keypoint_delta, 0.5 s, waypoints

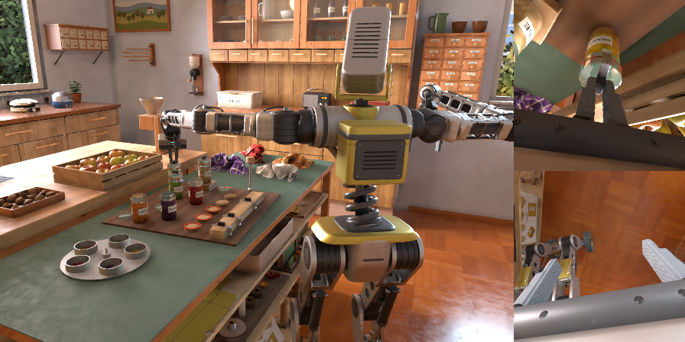R 639 327 1465, 0 100 0, 99 0 11, 110. L -351 421 1617, -7 93 37, -98 0 -19, 11. Base. Camera 555, 0 28 96, 100 -1 0

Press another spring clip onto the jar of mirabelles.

R500500500 L501506500479501497520501504 B500500500
